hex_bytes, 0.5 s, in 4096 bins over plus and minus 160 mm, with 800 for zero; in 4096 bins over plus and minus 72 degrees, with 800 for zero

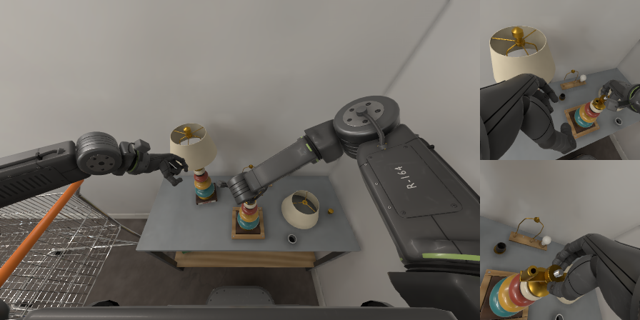R 42 542 319, -1 100 0, 48 1 88, 23, tips 11 21 104, 20 57 106, 5 57 106, -8 33 52, -18 33 47. L -161 383 278, 64 72 -26, -3 -31 -95, 23, tips 13 -15 91, 14 -64 91, 5 -37 63, -8 -33 55, -18 -33 50. Base. Head 0 48. Camera 856, 0 74 67, 100 0 0

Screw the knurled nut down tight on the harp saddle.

7F27FE8028047FD283A587FA7B080D80384780E80083F80D800800800800800800800800800800800800B43800800800800800800800800800800800800800800800800800800800800
